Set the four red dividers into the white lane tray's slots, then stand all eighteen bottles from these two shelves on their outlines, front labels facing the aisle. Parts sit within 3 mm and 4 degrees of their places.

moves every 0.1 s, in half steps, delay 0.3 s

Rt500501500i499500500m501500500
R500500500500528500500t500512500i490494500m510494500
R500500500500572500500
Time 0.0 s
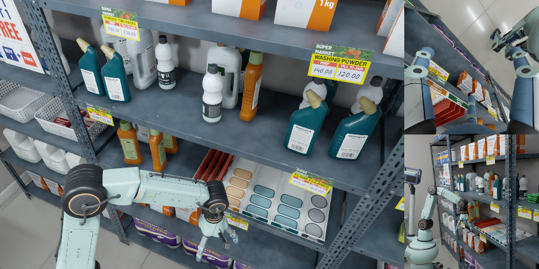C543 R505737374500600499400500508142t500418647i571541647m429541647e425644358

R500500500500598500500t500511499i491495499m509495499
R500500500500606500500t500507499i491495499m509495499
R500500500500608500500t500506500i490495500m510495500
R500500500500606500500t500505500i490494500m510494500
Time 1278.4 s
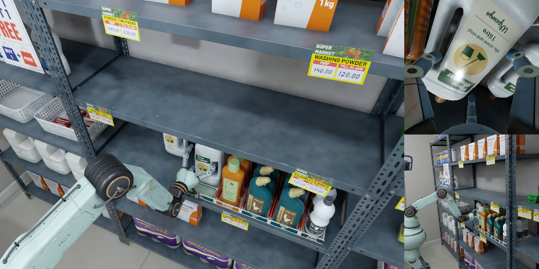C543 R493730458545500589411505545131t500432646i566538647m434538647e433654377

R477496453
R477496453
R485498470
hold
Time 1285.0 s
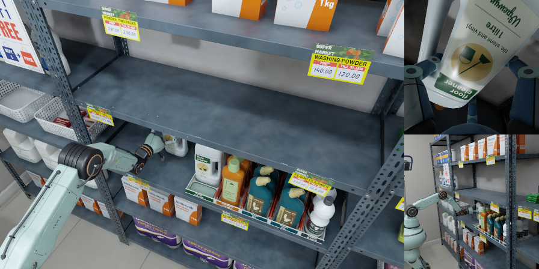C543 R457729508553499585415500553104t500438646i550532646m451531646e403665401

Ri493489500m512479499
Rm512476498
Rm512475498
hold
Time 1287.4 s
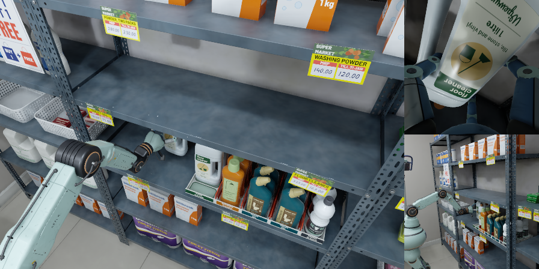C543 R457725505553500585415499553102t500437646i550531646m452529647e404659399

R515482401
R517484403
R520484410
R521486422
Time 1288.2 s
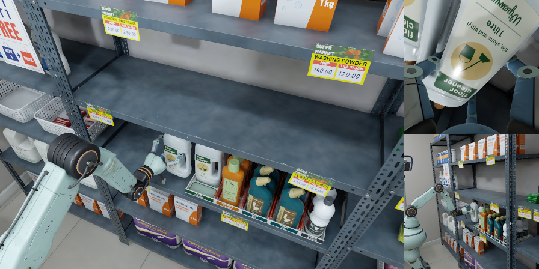C543 R463719467552500585415499552102t500437646i550531646m453529647e411640384

R556488452498496496500
R562490452
R561492458500498498500
R554494468500498498500
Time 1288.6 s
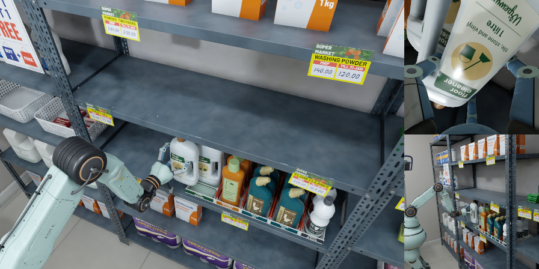C543 R472718455551499586414501551102t500437646i550531646m453529647e418638377

R538500484
R522510502498498498500
R509512509
hold
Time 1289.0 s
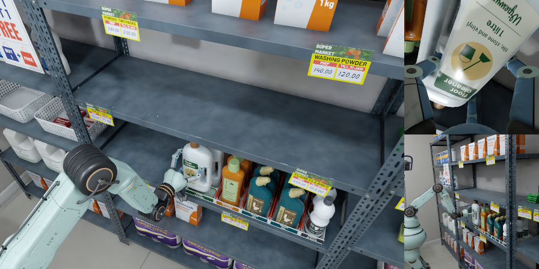C543 R484717447549499587413501549102t500437646i550531646m453528647e427638370

R500496500
hold
hold
hold
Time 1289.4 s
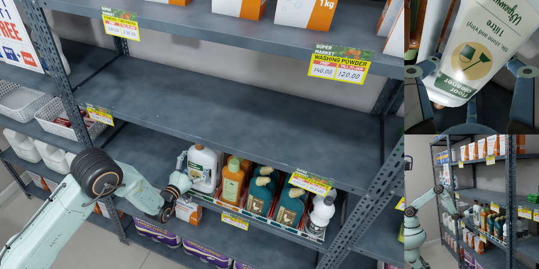C543 R488719447548499588412501548102t500437646i550531646m453528647e429641370

hold
hold
hold
hold
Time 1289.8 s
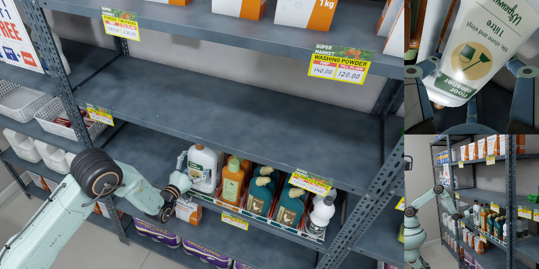C543 R488719447548499588412501548102t500437646i550531646m453528647e429641370

R498494498
hold
hold
hold
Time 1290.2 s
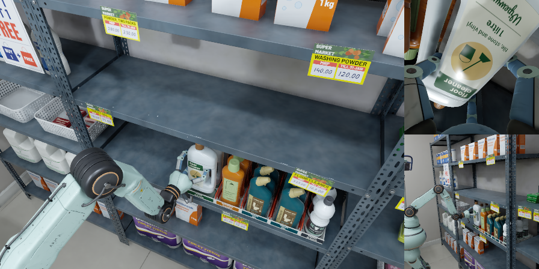C543 R488719447548499588413501548102t500437646i550531646m453528647e429641370

R500504504
R499514508500502498500
R499518506
R498518504
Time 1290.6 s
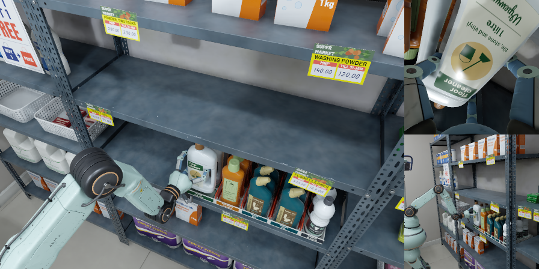C543 R488719446548499588413501548102t500437646i550531646m453528647e429641370

R498518500
R500518498
R500508498
hold
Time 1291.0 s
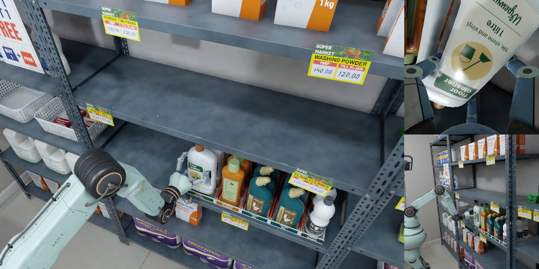C543 R488724448549499587413501549102t500437646i550531646m453528647e430645373

hold
hold
hold
hold
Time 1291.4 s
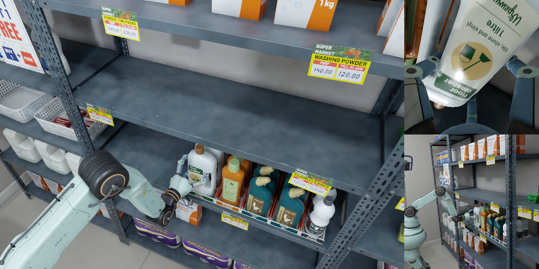C543 R488727448549499587413501549102t500437646i550531646m453528647e431647373

hold
R498500502
R496502504
R496502504
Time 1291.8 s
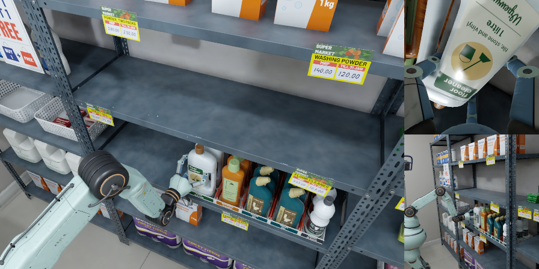C543 R488727448549499587413501549102t500437646i550531646m453528647e431647373

R498498500
R500498498
R500498498
hold
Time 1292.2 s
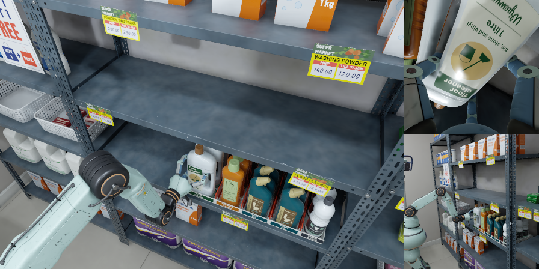C543 R488728449549499587413501549102t500437646i550531646m453528647e431648374

R498498500
hold
hold
R500500500m501498500
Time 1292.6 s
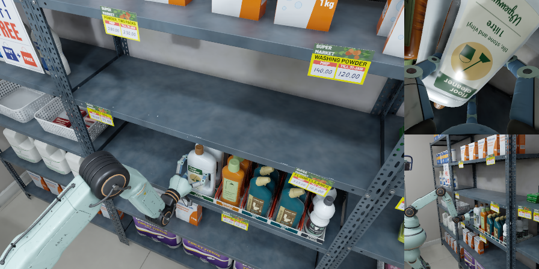C543 R488728448549498587413501549102t500437646i550531646m453528647e431649374

R500502500t500514501i496494500m501499500
Rt500513501
R498502500t500512500m502495500
Rm503494500
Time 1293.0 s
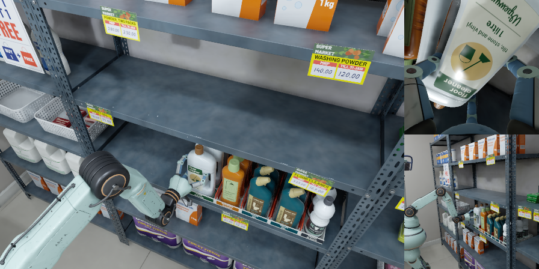C543 R488728448549498587413501549102t500437646i549531646m452529647e431649374

hold
hold
hold
R500502500
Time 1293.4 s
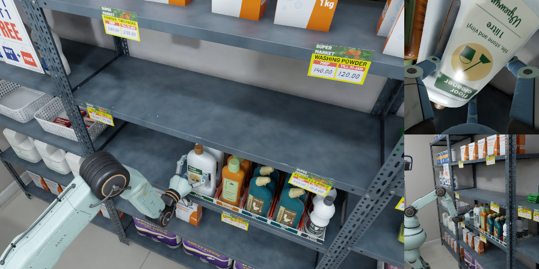C543 R488728448549498587413502549104t500437646i549532646m452531647e432649374

hold
R500502498
hold
R500502500
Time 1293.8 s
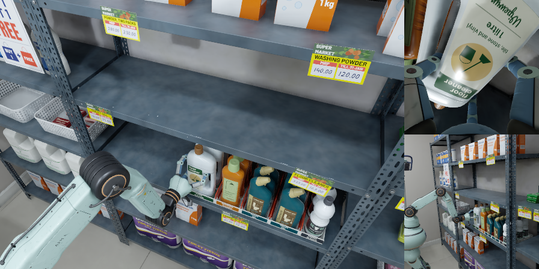C543 R488728448549498587413502549103t500437646i549532646m452531647e432649374

hold
hold
hold
Rt500508500i498495500m502497500
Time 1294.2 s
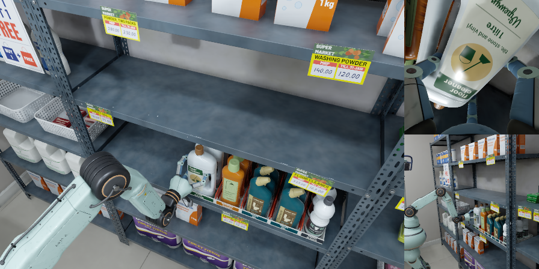C543 R488728448549498587413502549103t500437646i549532646m451531647e432649374

hold
Ri498496500
Rt500509501
hold
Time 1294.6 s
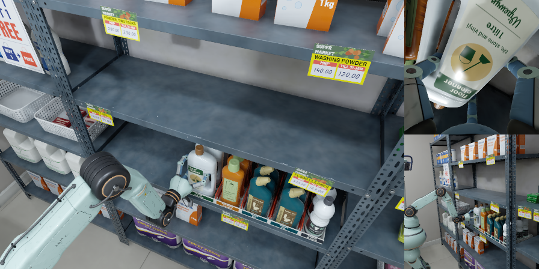C543 R488728448549498587413502549104t500437646i549532646m451531647e432649374

Rt500506501i499498500m502498500
hold
hold
Rt500496500i503501500m497502500
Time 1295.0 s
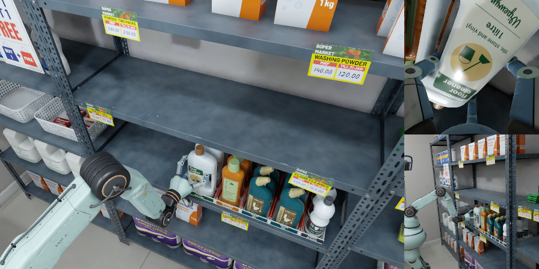C543 R488728448549498587413502549104t500436646i548532646m451530647e432649374

hold
Rt500496499
R500504500t500496499i503501500m497502500
Ri502501500
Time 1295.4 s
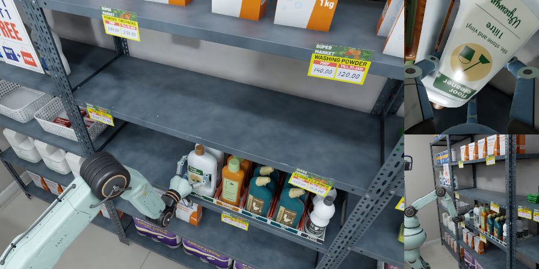C543 R488728448549498587413502549106t500434646i548533646m451530647e432649374

Rt500500501i502500500m497501500
Rt500502501i502500500m497501500
Rt500502501
Rt500501501i502500500m497501500
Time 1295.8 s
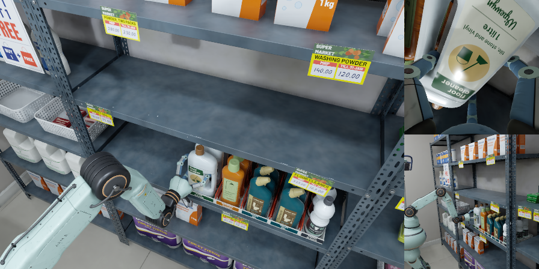C543 R488729448549499587413502549114t500429645i552534646m447533647e432650374

Ri502499500m497501499
Rt500501500i502499500
Rt500501500i502499500m497500500
Rm499500500
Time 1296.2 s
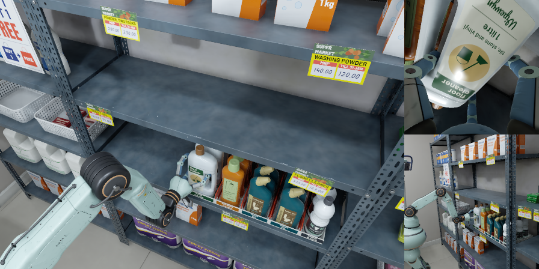C543 R488729448549499587413502549115t500431646i553534646m444534647e432650374

Rt500501500m499500500
R500502502i501500500m499500500
Rt500502500
Rt500502500
R500500500t500503501m499501500
hold
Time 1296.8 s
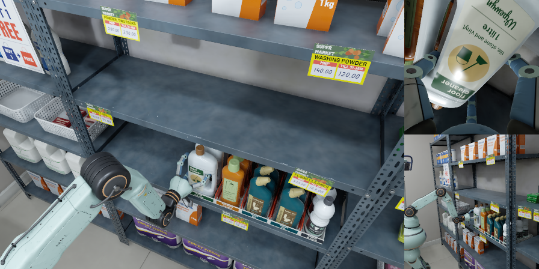C543 R488729448549499587413502549118t500432646i556533646m441534647e432650374

Ri501500500
Rt500502500
Rm499500500
Rt500501499
Rt500500499
Rm499501500
R500500498t500501500i501501500
R501500494t500501501
R499500492
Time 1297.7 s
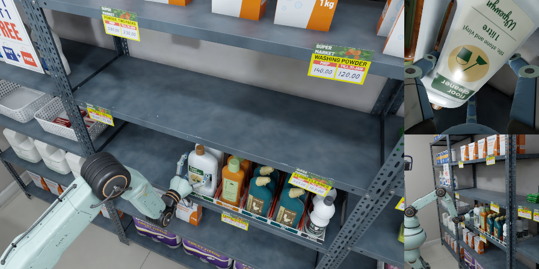C543 R488729448549499587413502549120t500432646i557533646m439535647e432650374

R497500492m499500500
R497500492i501500500
R499500492
Rm499501500
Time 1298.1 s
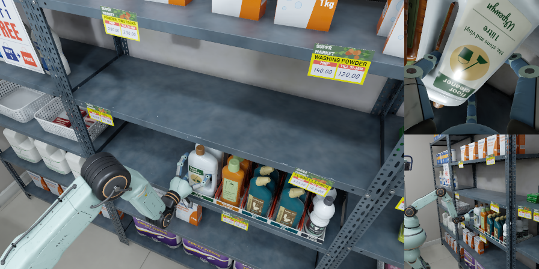C543 R488729447549498587413502549121t500432647i557534646m438536647e432650374

hold
hold
Rm499501500
hold
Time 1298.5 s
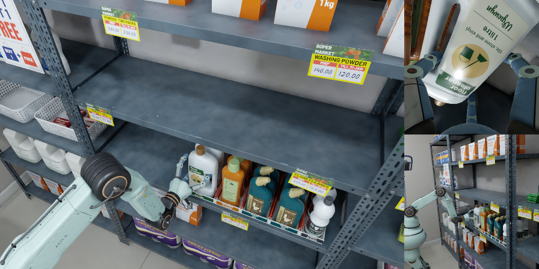C543 R488729446549499587413502549122t500433647i558534646m437536647e433649373

hold
R500500504m499500500
R501500506
R501500508
R501500508
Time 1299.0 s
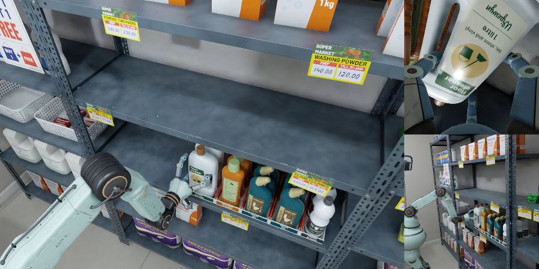C543 R488729446549499587413502549123t500432647i558534646m436537647e433649374

R502500504t500500499
Rt500501500
hold
Rt500503501
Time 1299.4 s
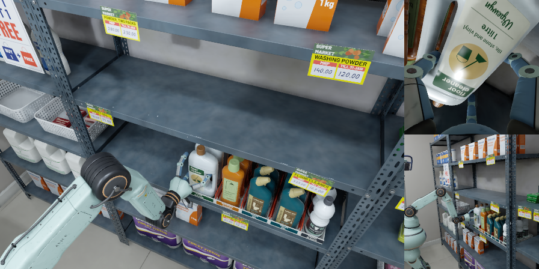C543 R488729447549498587413502549124t500431647i558534646m435537647e432650374

Rt500504501
Rt500503501
Rt500504500i502502500
R498500502t500504500
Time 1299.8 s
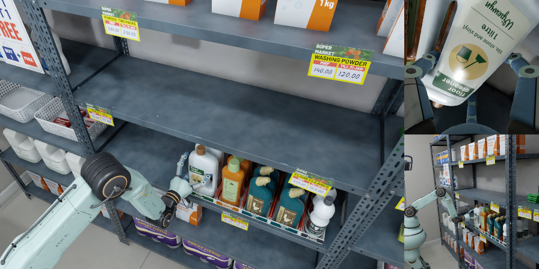C543 R488729447549499587413502549124t500431646i558534646m435537647e432650374

Ri502502500
R496500502t500504500i503501500
R496500502
Rt500505500i503501500
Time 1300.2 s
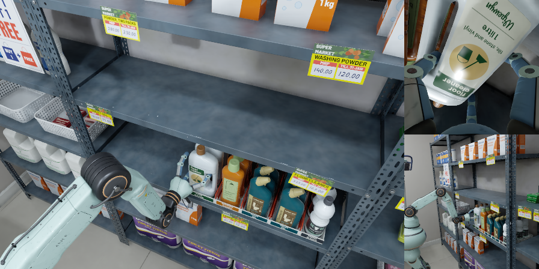C543 R488729447549499587413502549124t500433646i559535647m435537647e432650374

Rt500506500i502501500
Rt500507501i502502500
Rt500507501
Rt500508501
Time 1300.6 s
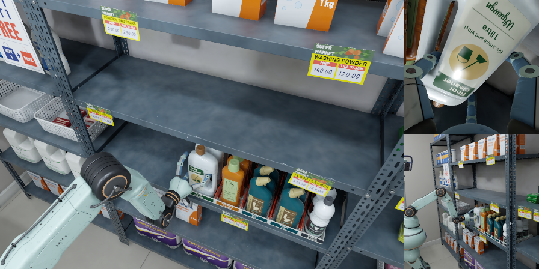C543 R488729448549498587413502549126t500433646i562536647m435537647e432650374

hold
Rt500505500
Rt500504500
Rt500502500
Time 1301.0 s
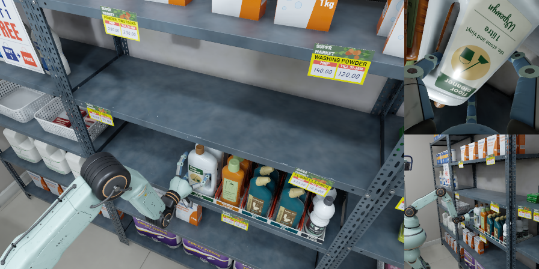C543 R488729447549498587413502549126t500436647i564538647m435537647e432650374

Rt500500499
Rt500499499
Rt500499499
Rt500499500i496497500m504498500
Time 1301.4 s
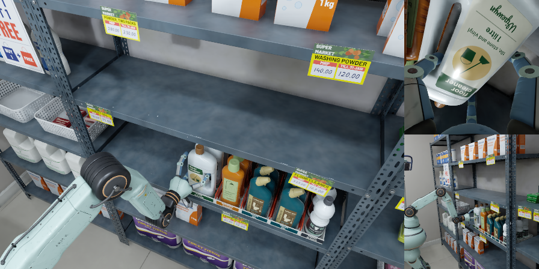C543 R488729447549498587413502549126t500437646i564538647m435537647e432650374

Rt500500501
Rt500501502
Ri496497500m504498500
Ri496498500m504498500
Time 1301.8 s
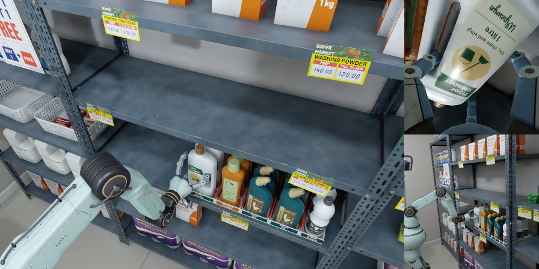C543 R488729448549499587413502549126t500434645i563537647m436537647e432650374

Rt500501500i496498500m504498500
Rt500500499i495497500m504498500
Rt500498498i495496500
Ri494495501
R500500500t500498499i494494501
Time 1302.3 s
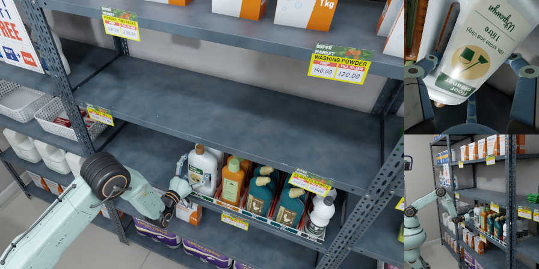C543 R488729448549499587413502549115t500434647i556533646m444533647e432650374

Rt500499500i495494501
Rt500500501i497495501
Rt500501501i499496500
Rt500503502i501498500
Ri503500500
Ri504501499
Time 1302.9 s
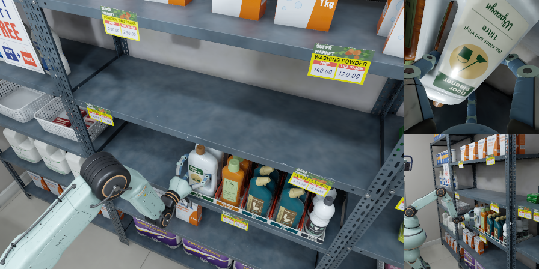C543 R488729448549499587413502549113t500431646i553530647m445532647e432650374

Rt500503501i504503499
R498500500500498500500
Rt500502501i501502500
R500500500500500500500i499500500
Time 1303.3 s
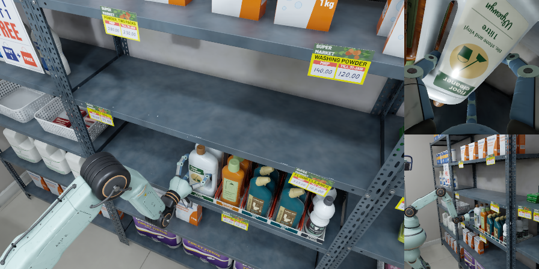C543 R488729447549498587413502549115t500431647i556531647m445532647e432650374

Rt500502500i498499500
Rt500501499
Rt500500498
Rt500502499i494497501m505497501
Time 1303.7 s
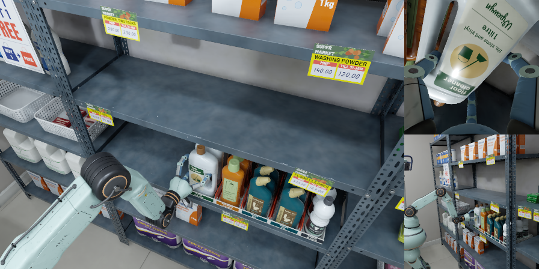C543 R488729447549498587413501549116t500432647i557533646m445532647e432650374

Rt500508502
Rt500508502i494497501m505497501
Ri495496500m504497500
hold
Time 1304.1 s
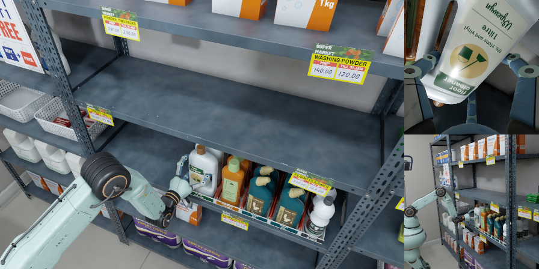C543 R488729447549498587413501549112t500431646i554531647m447531647e432650374

Rm504497500
Rm505496500
Ri498496501m505496500
Rm505496500
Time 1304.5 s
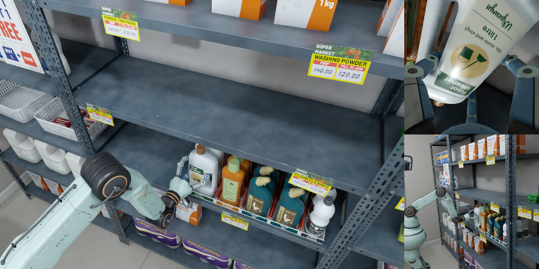C543 R488729447549498587413501549106t500433647i551531647m450529647e432650374

R500500500m505496500
hold
hold
R498500498500498500500m502498499
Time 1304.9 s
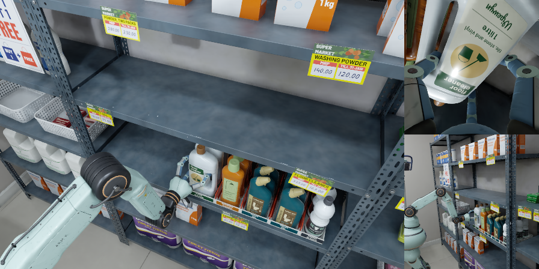C543 R488729447549498587413501549105t500433647i551530647m452528647e432650374

Rm502497499
R496500498500496500500m502496499
R496500496m503494500
R496500496500496500500m504493500
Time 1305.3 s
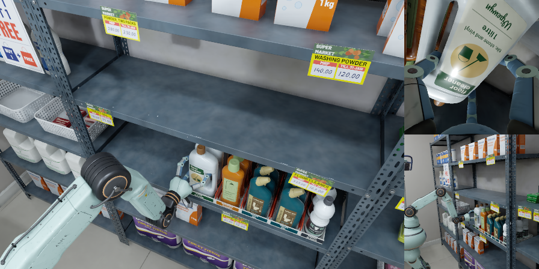C543 R488729447548498588412501548105t500433647i551530647m453528647e432649374

R496500498m505492500
R496500498500496500500
R496500496
hold
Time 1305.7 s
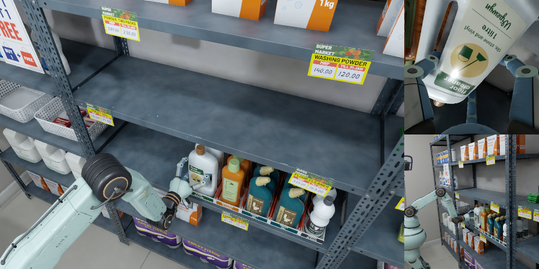C543 R487729447546498589411501546104t500432647i550530647m453527647e433649373

hold
hold
hold
hold
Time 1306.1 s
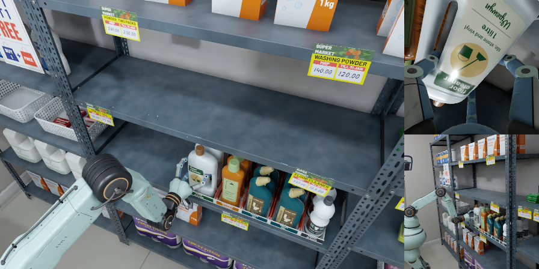C543 R487729446544498590410501544104t500432647i550529648m454527647e434649373

hold
hold
Rm502499500
Rm503499500
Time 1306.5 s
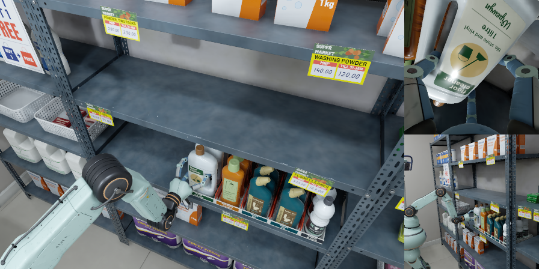C543 R487729446544499590410501544104t500432647i550529648m454527647e434649373

Rm504498500
R498500500m505496499
Rm505494499
Rm505493499
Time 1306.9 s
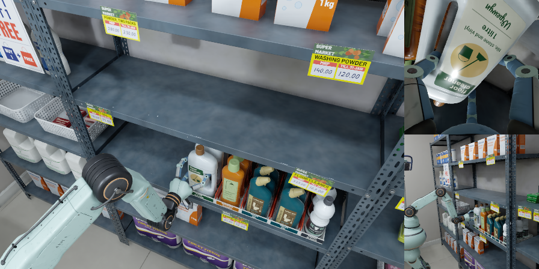C543 R487729446545499590410501545104t500432647i550530647m454528647e434649372

Rt500512501i493495500m501497501
Rt500516502i491494500m502495501
Rm503494501
Rt500515501i494494500m505491500
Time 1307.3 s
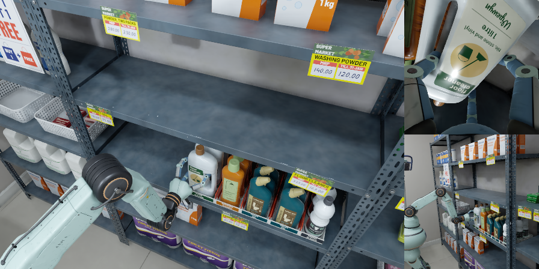C543 R487729446545499590410501545103t500432647i550529648m455527646e434649373

Ri496493500m506488499
Ri496492500m506487499
hold
hold
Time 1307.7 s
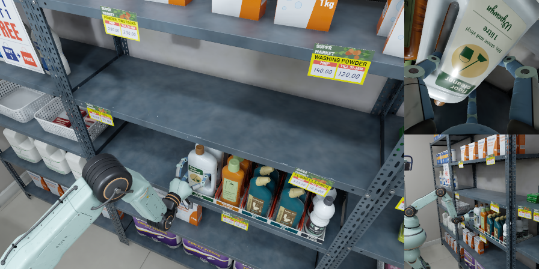C543 R487729446545499590410501545101t500434647i548530647m455528647e434649373

hold
hold
hold
R500500498500498500500
